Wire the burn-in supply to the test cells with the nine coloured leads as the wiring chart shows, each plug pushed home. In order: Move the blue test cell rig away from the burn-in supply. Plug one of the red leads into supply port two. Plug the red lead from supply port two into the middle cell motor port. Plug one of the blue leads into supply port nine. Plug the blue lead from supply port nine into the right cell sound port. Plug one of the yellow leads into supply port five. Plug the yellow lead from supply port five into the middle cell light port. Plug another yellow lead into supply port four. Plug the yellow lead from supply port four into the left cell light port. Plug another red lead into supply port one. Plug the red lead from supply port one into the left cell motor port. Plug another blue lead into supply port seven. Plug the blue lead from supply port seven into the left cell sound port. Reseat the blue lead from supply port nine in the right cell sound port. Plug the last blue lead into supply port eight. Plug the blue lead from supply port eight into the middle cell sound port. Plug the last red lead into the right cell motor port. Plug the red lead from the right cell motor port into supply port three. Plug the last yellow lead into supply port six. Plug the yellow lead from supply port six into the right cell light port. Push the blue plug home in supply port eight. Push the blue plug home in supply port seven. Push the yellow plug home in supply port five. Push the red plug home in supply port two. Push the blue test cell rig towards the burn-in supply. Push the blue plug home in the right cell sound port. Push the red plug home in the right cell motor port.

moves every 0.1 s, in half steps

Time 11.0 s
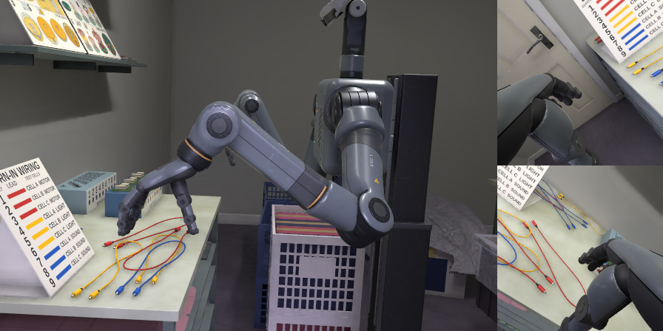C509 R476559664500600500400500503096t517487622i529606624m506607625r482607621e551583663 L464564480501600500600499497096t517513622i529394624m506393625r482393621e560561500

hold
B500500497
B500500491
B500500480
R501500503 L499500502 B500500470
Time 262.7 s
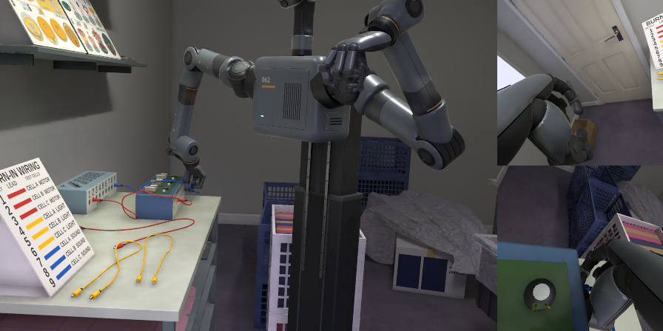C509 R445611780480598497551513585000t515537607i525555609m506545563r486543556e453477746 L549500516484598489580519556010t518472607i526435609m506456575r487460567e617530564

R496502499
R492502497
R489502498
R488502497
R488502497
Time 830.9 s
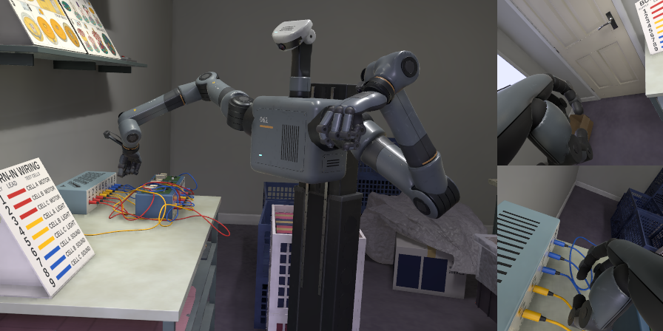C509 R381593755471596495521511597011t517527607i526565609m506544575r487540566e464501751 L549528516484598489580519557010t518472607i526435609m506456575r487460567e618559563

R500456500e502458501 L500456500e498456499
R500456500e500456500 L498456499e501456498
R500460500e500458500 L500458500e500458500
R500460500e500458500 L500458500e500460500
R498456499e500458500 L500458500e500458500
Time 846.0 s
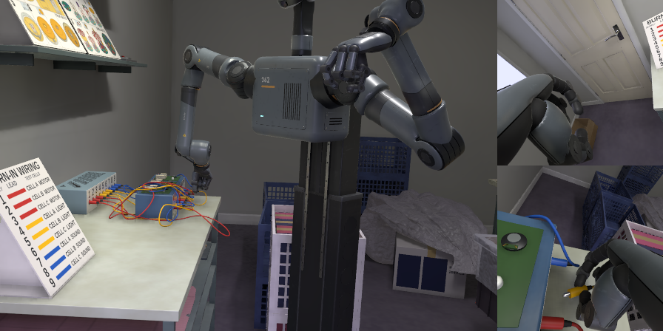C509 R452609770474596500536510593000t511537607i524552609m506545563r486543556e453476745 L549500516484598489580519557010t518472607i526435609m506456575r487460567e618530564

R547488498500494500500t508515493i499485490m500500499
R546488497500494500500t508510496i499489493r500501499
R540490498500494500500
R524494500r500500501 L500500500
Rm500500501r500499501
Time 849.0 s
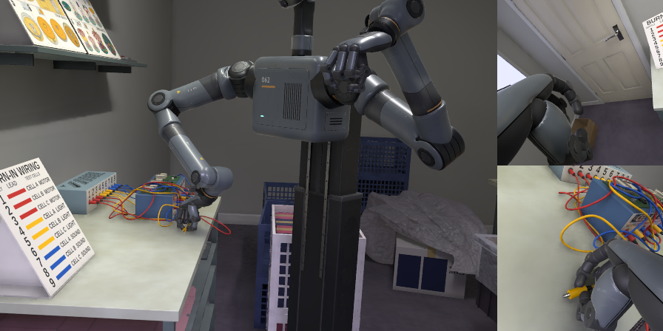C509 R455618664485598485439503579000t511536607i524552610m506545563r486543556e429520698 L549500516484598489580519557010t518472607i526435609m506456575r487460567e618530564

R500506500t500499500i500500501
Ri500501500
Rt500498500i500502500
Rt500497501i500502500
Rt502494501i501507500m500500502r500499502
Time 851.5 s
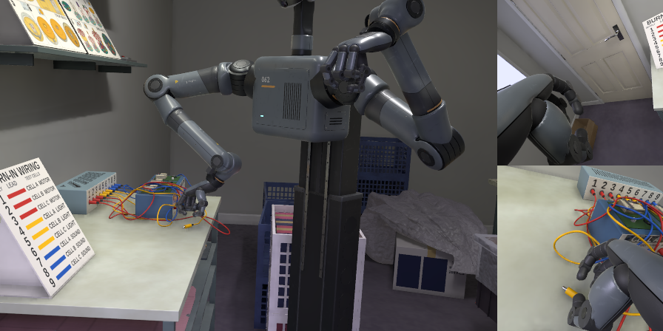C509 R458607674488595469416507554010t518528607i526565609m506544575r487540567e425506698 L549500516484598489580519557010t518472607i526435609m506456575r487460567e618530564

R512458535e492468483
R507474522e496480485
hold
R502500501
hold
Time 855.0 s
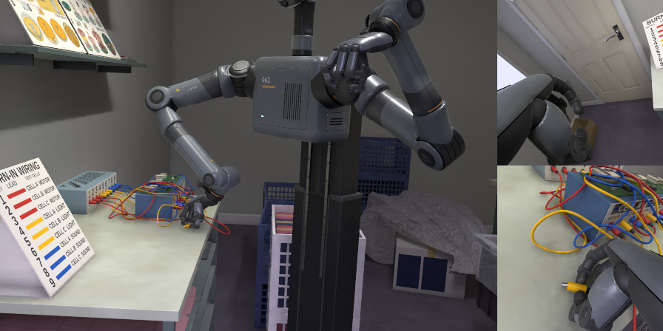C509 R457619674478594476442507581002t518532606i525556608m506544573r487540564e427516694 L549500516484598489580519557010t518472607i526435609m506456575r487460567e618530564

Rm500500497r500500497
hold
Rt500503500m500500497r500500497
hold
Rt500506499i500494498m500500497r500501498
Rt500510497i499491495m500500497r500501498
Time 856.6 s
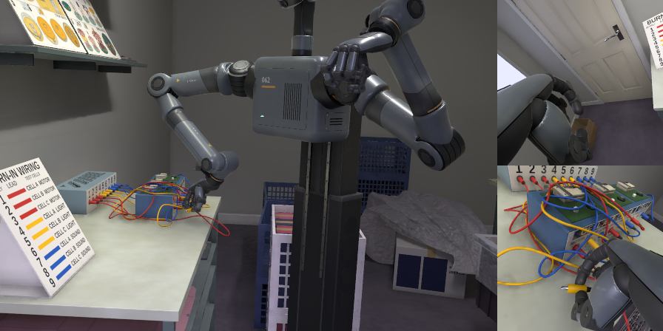C509 R457607692475594479455508589000t516534607i525555609m506545563r486543557e427503710 L549500516484598489580519557010t518472607i526435609m506456575r487460567e618530564

R502484635498534499500
R506488633498532499500
R508490629498532499500e570434606
R507494631501534498500e583432602
R505496634501534498500t502506497i499494496e577434575
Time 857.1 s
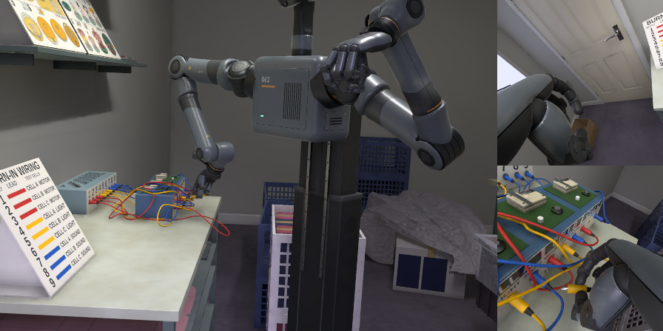C509 R458605728470594486485510598000t516534607i525555609m506545563r486543557e443485739 L549500516484598489580519557010t518472607i526435609m506456575r487460567e618530564

R502498635498534499500
R503500630497534501500t502508497i499492496
R502504628498534499500t502509496i499491495
R499510611498530499500t503510496i499490495
R495516589498524499500t503512495i499490494
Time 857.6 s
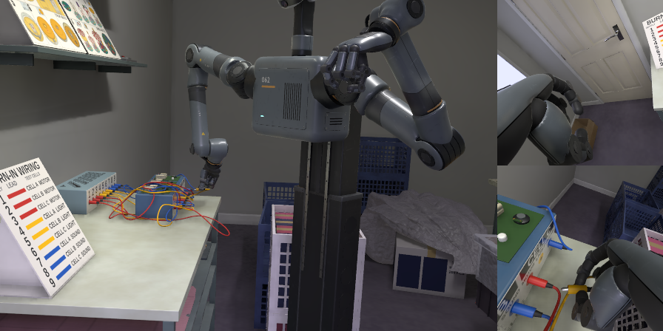C509 R458606763467594494517512598000t515534607i525554609m506545563r486543557e454475746 L549500516484598489580519557010t518472607i526435609m506456575r487460567e618530564

R494514554501514498500t504513494i499489493
R497506522
R499502504t504511495i499490494
R501500498500500500500t503507497i499494496
Rt503505498i500495497
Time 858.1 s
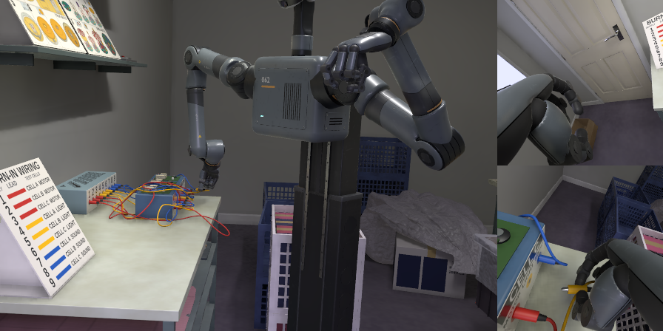C509 R457608770467594496523512597000t515534607i525554609m506545563r486543557e453476746 L549500516484598489580519557010t518472607i526435609m506456575r487460567e618530564

hold
hold
hold
R496502499501506503500
R488506499501514506500
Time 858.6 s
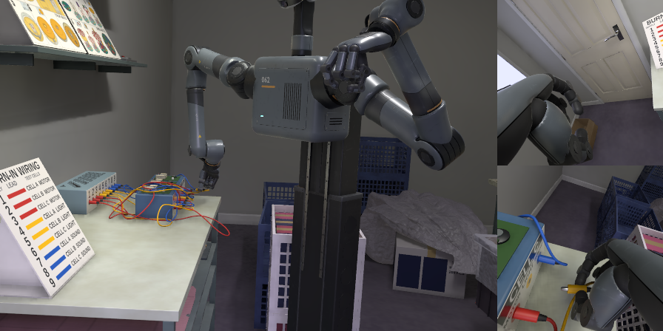C509 R457608770466594497524512596000t516534607i525555609m506545563r486543557e453476746 L549500516484598489580519557010t518472607i526435609m506456575r487460567e618530564

R481510499499522509500
R477510499499526512500
R477510499502526511500
R475510497500524510500
R474506499500516507500
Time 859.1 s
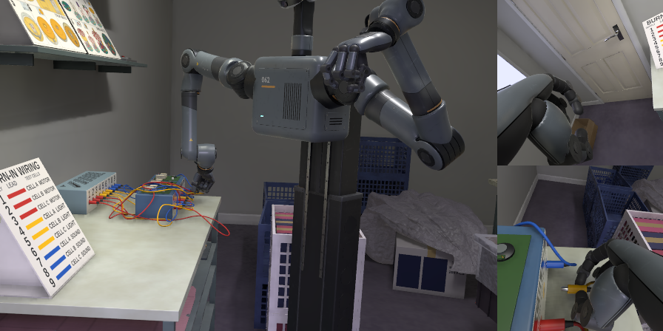C509 R451610770458590506544515588000t516534607i525555609m506545563r486543557e450480745 L549500516484598489580519557010t518472607i526435609m506456575r487460567e618530564

R478504500
R486502500500502500500
Rt502507497i499493496
Rt503508497i499492496
Rt503510496i499491495
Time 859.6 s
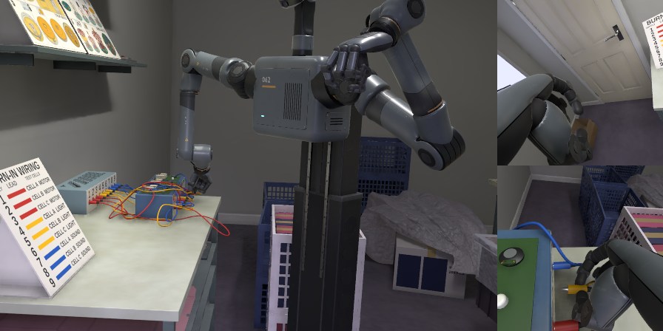C509 R448611770457590507547515587000t515534607i525555609m506545563r486543557e450480744 L549500516484598489580519557010t518472607i526435609m506456575r487460567e618530564

Rt503511496i499489494
Rt504513494i499487492
R491502499499496497500t504513494
R487502498501494496500
R482502498t505513494i499487492
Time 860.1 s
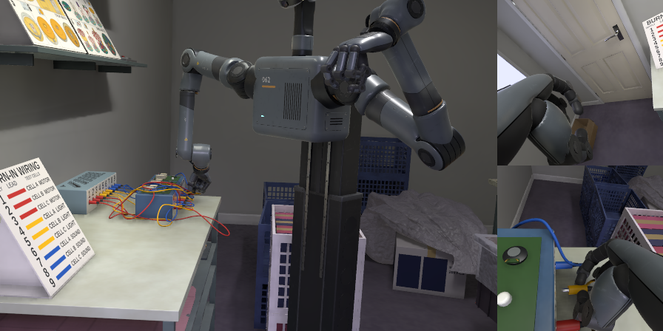C509 R448610770458591507546515588000t514536607i525554609m506545563r486543557e450479744 L549500516484598489580519557010t518472607i526435609m506456575r487460567e618530564

R479502495
R479504495
R486504495498498499500
hold
R493504495500498500500
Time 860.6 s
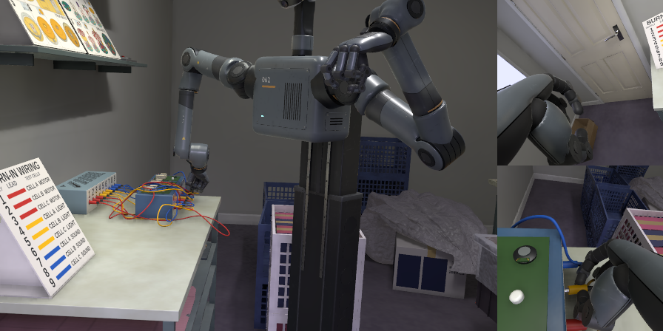C509 R446610770459591506545515588000t514536607i525555609m506545563r486543557e450479745 L549500516484598489580519557010t518472607i526435609m506456575r487460567e618530564

hold
hold
hold
R502504497
R512504496
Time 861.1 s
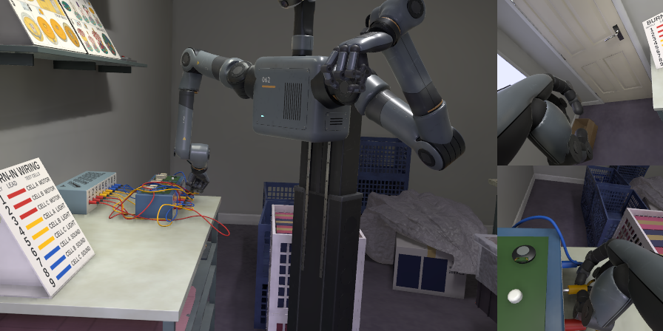C509 R446610770458591506545515588000t515536607i525555609m506545563r486543557e450479744 L549500516484598489580519557010t518472607i526435609m506456575r487460567e618530564

R521500497499494497500
R526496498499490497500
R533490501499486497500t504512494i499487492
R537486503501484496500t504508496i499491495 L500500500
R535486505501486496500t504506497i500492496
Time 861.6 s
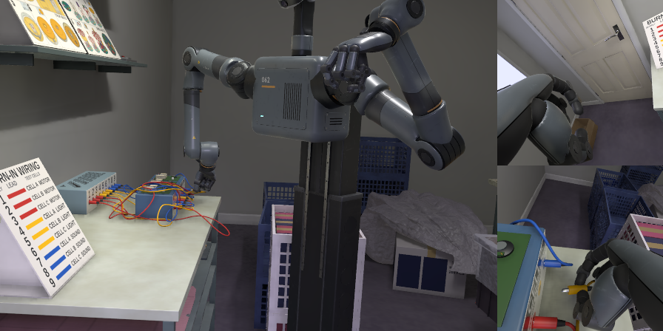C509 R454608770461592501535514592000t514535608i525554610m506545563r486543557e452478745 L549500516484598489580519557010t518472607i526435609m506456575r487460567e618530564

R529488503501488496500
R516494501499492497500
R506498499
R499500497
R498500499
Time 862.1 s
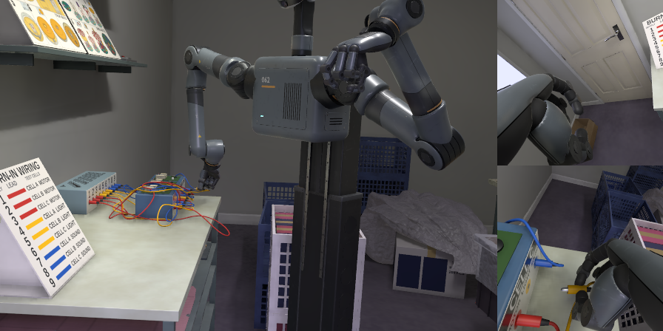C509 R457607770462593499531514594000t515534608i525554610m506545563r486543557e453476746 L549500516484598489580519557010t518472607i526435609m506456575r487460567e618530564

R497500501500502500500
R492504502501508496500
R483506500500514490500
R476508500499520487500
R471510500497522486500t503508497 L500500500
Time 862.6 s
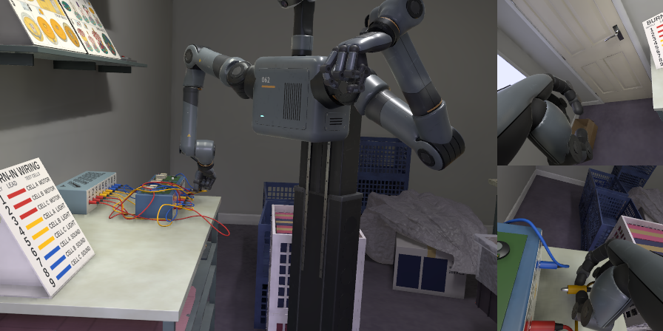C509 R453608770469595503543511589000t515534608i525554610m506545563r486543557e453476746 L549500516484598489580519557010t518472607i526435609m506456575r487460567e618530564

R470508499497516491500
R471504500499508494500t503510496i499491495
R484500499t503508497i500493496
hold
R500500500t503507497
hold
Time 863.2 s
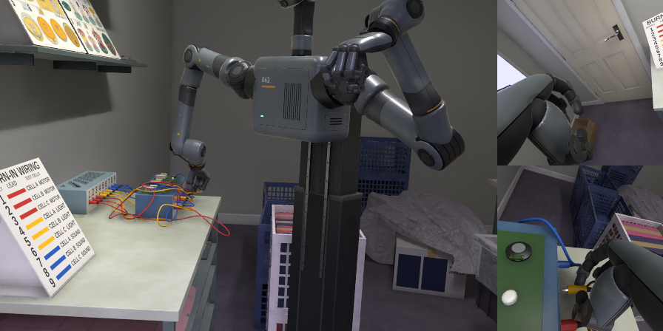C509 R449609770473596504549510587000t515534608i525554610m506545563r486543557e452476745 L549500516484598489580519557010t518472607i526435609m506456575r487460567e618530564

hold
R500500500501500503500
R498500499501500506500
R496502499502500511500
R494502501505500518500
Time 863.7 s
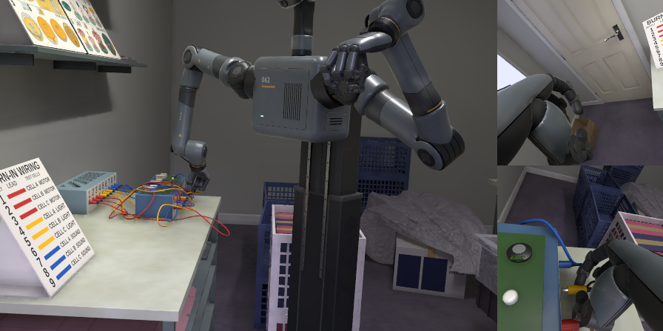C509 R448610770467594505548512587000t515534608i525554610m506545563r486543557e452477745 L549500516484598489580519557010t518472607i526435609m506456575r487460567e618530564

R493502500504500519500
R488502499503500517500
R485500497
R485500497t503508496i499492495
R488500499t503509496i499491495
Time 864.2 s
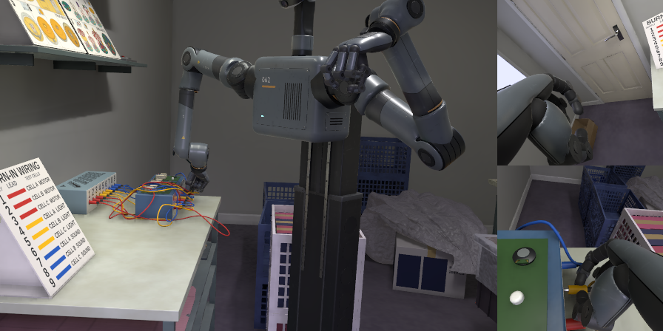C509 R446609770458591507547515587000t515535608i525554610m506545563r486543557e451478745 L549500516484598489580519557010t518472607i526435609m506456575r487460567e618530564

Rt504511495i499489493
Rt504512495i499488493
R491502499t505513494i499487492
R491502499t505514493i499486491
hold
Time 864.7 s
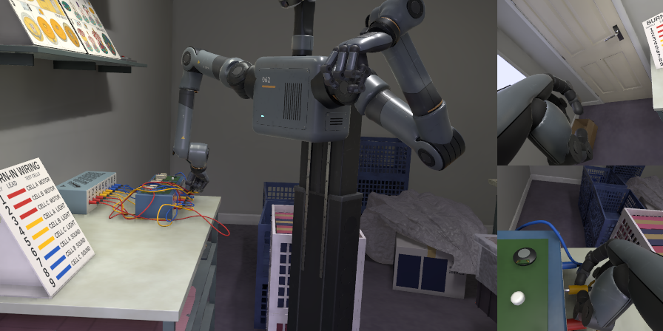C509 R446609770458591507547515587000t514536607i525554610m506545563r486543557e451478745 L549500516484598489580519557010t518472607i526435609m506456575r487460567e618530564

R501502498500498500500
R511502498
R520498499500494500500
R526496501499490497500
R534492504501486496500t505510496i499490494
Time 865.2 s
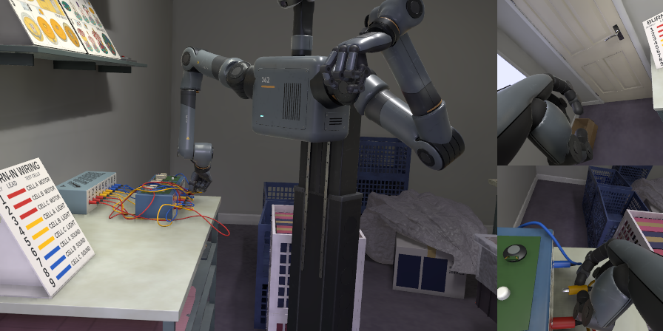C509 R450609769459591505542514590000t514535608i525554610m506545563r486543557e451478745 L549500516484598489580519557010t518472607i526435609m506456575r487460567e618530564

R539488503501482496500t504506497i499493496
R534490504501482496500
R527492504499486497500t504507497
R513496502
hold
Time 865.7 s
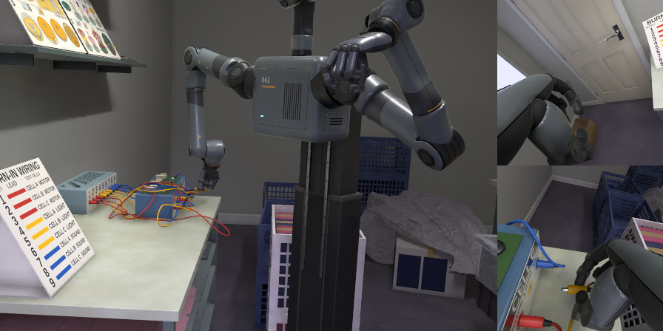C509 R457607770461592500532514594000t515534608i525554610m506545563r486543557e453477746 L549500516484598489580519557010t518472607i526435609m506456575r487460567e618530564

R500500500
R500500500501498498500
hold
R500500500500500500500
R497500501
R487508501499506502500
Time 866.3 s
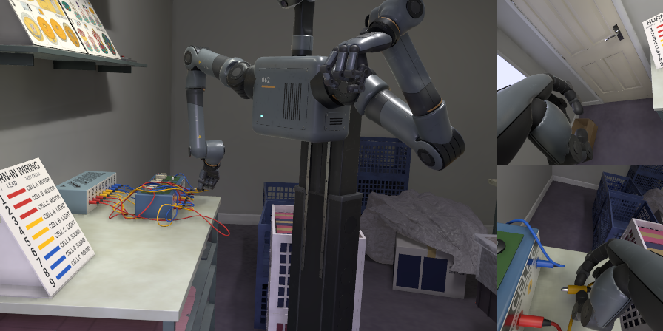C509 R457607770461592500531513594000t515534608i525554610m506545563r486543557e453477746 L549500516484598489580519557010t518472607i526435609m506456575r487460567e618530564

R477514501499512504500
R470518501499514504500
R467520502499514504500
R470514501499510502500
R478504500
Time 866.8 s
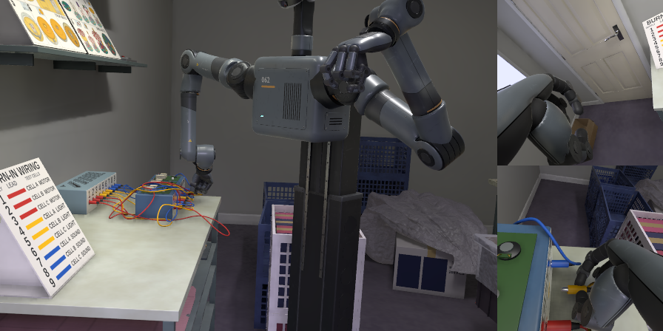C509 R449611771458591504541515590000t515534608i525554610m506545563r486543557e450480745 L549500516484598489580519557010t518472607i526435609m506456575r487460567e618530564

R486500500
R493500500499500502500t503509496i499491495
Rt503510496i499490494
Rt503512495i499489493
Rt504513494i499488492
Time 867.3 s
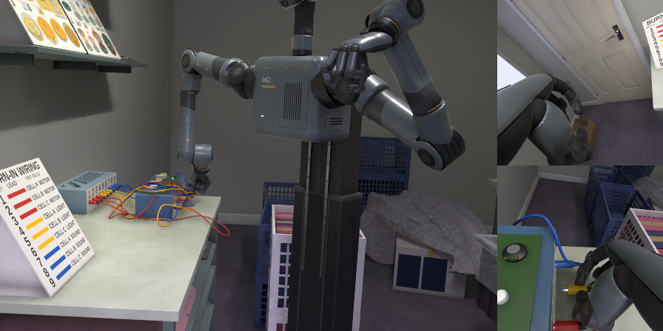C509 R448611771458591504542516589000t515535608i525554610m506545563r486543557e450480745 L549500516484598489580519557010t518472607i526435609m506456575r487460567e618530564

Rt505514493i499486491
R496502499501502498500t505514493
R494504498501504496500
R489504498
R485504497499502497500
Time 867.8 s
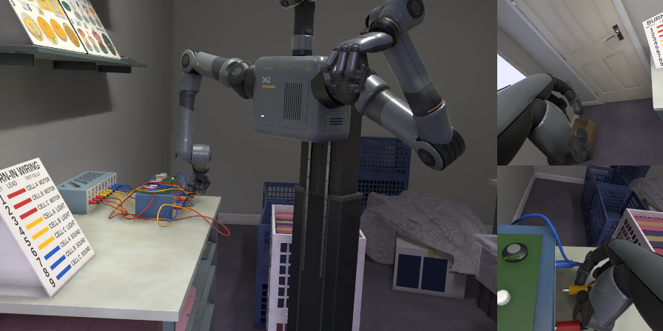C509 R448611771460591505544514588000t514535608i525554610m506545563r486543557e450480745 L549500516484598489580519557010t518472607i526435609m506456575r487460567e618530564

R481504496
R481502496
R483502496
hold
hold
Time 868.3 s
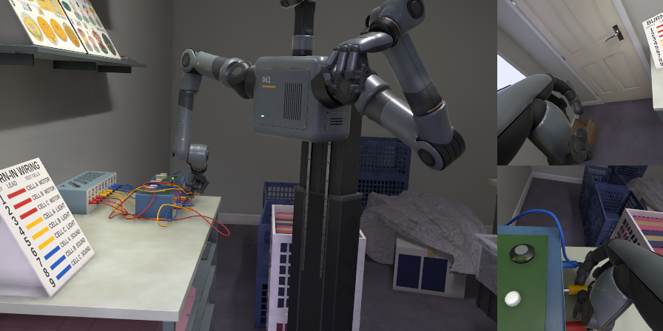C509 R446611771460592506546514588000t514536608i525554610m506545563r486543557e450480745 L549500516484598489580519557010t518472607i526435609m506456575r487460567e618530564

hold
hold
R501504496
R511502495
R522498496498492496500
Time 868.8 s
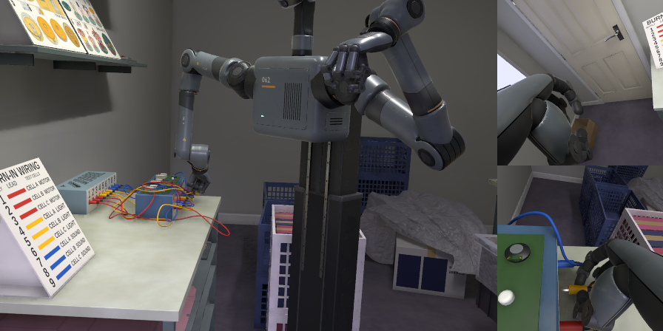C509 R448611770460592505545515588000t514536608i525554610m506545563r486543557e450480745 L549500516484598489580519557010t518472607i526435609m506456575r487460567e618530564

R533492498498486492500
R540486501500484490500t505512494i499487492
R543482501500484490500t504508496i499491494
R542484502498486492500t504507497i500492496 L500498500
R535486502500488493500
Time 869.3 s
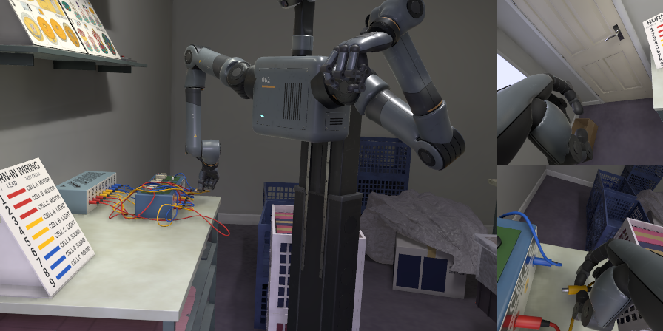C509 R458608770468595499533512593000t515535608i525554610m506545563r486543557e453476746 L549500516484598489580519557010t518472607i526435609m506456575r487460567e618530564

R521492502
hold
R500500500
hold
R499500497 L502500501
R499498494500498500500
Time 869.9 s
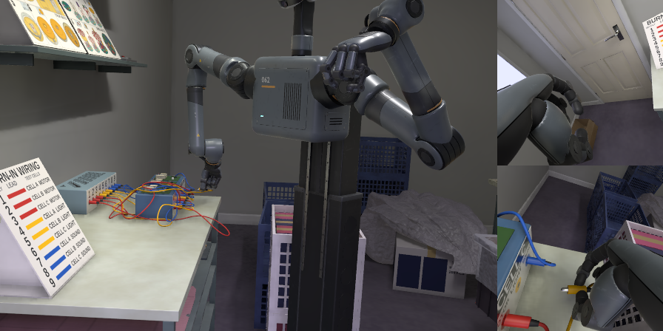C509 R460607770469595499532512594000t515535608i525554610m506545563r486543557e454475746 L549500516484598489580519557010t518472607i526435609m506456575r487460567e618530564

R496490471500490500500
R492484441501482498500
R489486410501474498500 L501502498
R486490389503468499500t503509496i499491494
R486494379502464501500t503510495i499490493
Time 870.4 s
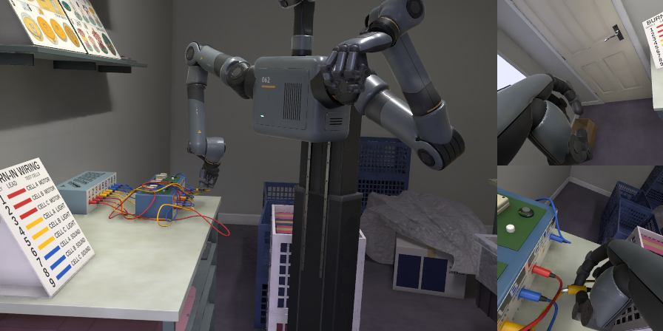C509 R458604752471595494513510599000t515535608i525554610m506545563r486543557e454474746 L549500516484598489580519557010t518472607i526435609m506456575r487460567e618530564

R485498376502464501500t504512495i499489493
R486502374502464501500t504513494i499488492
R486504374502464501500t505514493i499486491e449560465
R488504376502464501500t505515493e446562456
R489506374502464501500t504513494i499488492e445568443
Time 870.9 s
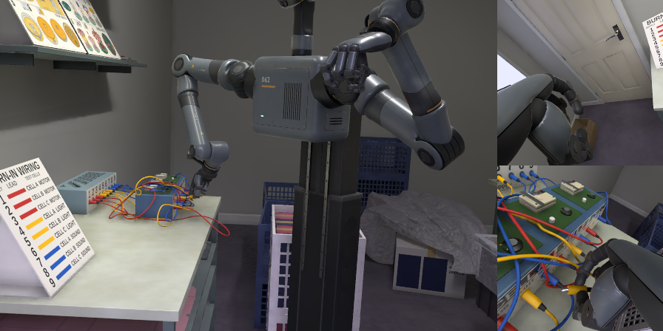C509 R455604718474596486479509597000t514535608i525554610m506545563r486543557e442488738 L549500516484598489580519557010t518472607i526435609m506456575r487460567e618530564

R493508376503466499500t505514493i499487491
R493510376502466501500t505513494i499488492
R493514376502466501500t504509496i499491495
R494516377502468501500t504507497i500492496
R495522380502468501500
